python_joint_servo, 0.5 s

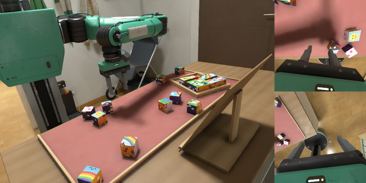R joints 116 45 -90 107 -67 102 -116, 515 -199 330, 0 0 -100, 0 -100 0, 110. L joints 78 69 -81 134 85 -92 66, 410 297 96, 0 2 -100, 4 -100 -2, 54. Torso joints 587. Base. Camera 1077 73 385, -83 38 -41, 46 88 -11
right.servo_j([2.022, 0.779, -1.572, 1.862, -1.168, 1.777, -2.016])
right.gripper.move(0.110)
left.servo_j([1.361, 1.211, -1.407, 2.336, 1.487, -1.612, 1.160])
left.gripper.move(0.054)
torso.move(0.587)
base.move(0.000, 0.000, 0.000)

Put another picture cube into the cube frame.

right.servo_j([2.021, 0.781, -1.572, 1.866, -1.169, 1.775, -2.015])
left.servo_j([1.357, 1.038, -1.433, 2.355, 1.452, -1.618, 1.112])
torso.move(0.588)
